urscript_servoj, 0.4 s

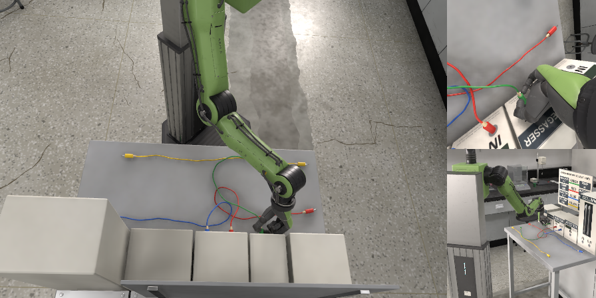R joints 26 19 69 -79 -68, 544 -417 45, -10 -77 -63, 55 49 -68, 7, tips 18 30 107, 19 60 108, 6 45 62, -10 44 55. Torso joints 808. Base. Camera 546 -714 1008, -24 40 -88, 76 65 9
servoj([0.4507, 0.3348, 1.2001, -1.3711, -1.1843])
rq_move(235)
set_thumb([0.018, 0.030, 0.107])
set_index([0.019, 0.060, 0.108])
set_middle([0.006, 0.045, 0.062])
set_ring([-0.010, 0.044, 0.055])
set_torso([0.808])
set_base([0.000, 0.000, 0.0000])

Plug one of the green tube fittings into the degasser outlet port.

servoj([0.3986, 0.3313, 1.2769, -1.3766, -1.1411])
rq_move(239)
set_thumb([0.018, 0.032, 0.107])
set_index([0.018, 0.061, 0.108])
set_middle([0.006, 0.045, 0.071])
set_ring([-0.010, 0.041, 0.063])
set_base([0.000, 0.000, 0.0007])
